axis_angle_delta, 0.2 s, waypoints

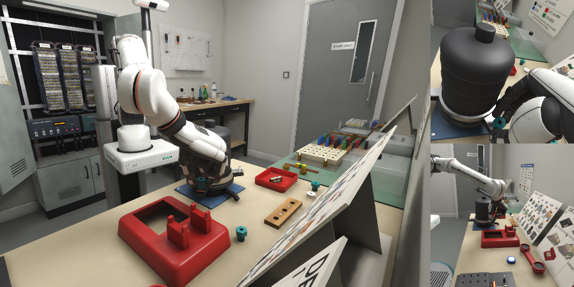R 662 -33 91, -24 9 -97, 35 94 0, 19, tips 21 46 177, 34 86 179, 9 87 179, -14 57 94, -30 55 85. Base. Camera 1123 -361 361, -74 61 -29, 63 77 1

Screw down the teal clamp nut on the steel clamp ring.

position: -0.1 0.0 -0.1; rotation: 0.08 0.23 -0.97 2.4; gripper: 0.4; thumb: 0.1 0.6 -0.2; index: -0.1 -0.4 -0.2; middle: 0.0 -0.3 -0.2; ring: 0.0 0.0 -0.1; little: 0.0 0.1 -0.1
base: 0.0 0.0 0.0
